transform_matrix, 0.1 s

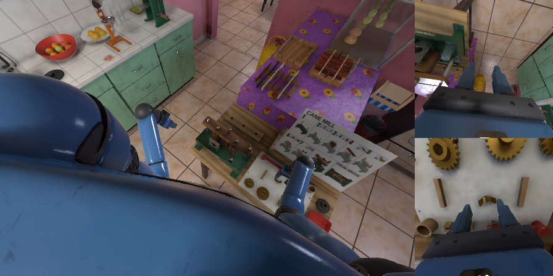R 445 -301 812, -15 1 -99, 10 100 0, 57. L 421 396 1014, 41 -11 -90, 26 97 0, 41. Base. Camera 88 26 1731, 41 19 -89, 41 -91 0
right matrix: -0.984 0.095 -0.149 0.445 0.095 0.995 0.012 -0.301 0.150 -0.002 -0.989 0.812; gripper: 0.057
left matrix: -0.874 0.257 0.413 0.421 0.231 0.966 -0.113 0.396 -0.428 -0.004 -0.904 1.014; gripper: 0.041
base: 0.000 0.000 0.000

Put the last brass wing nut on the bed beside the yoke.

right matrix: -0.983 0.069 -0.170 0.442 0.069 0.998 0.009 -0.293 0.170 -0.003 -0.985 0.800
left matrix: -0.874 0.257 0.413 0.421 0.231 0.966 -0.114 0.396 -0.428 -0.004 -0.904 1.014
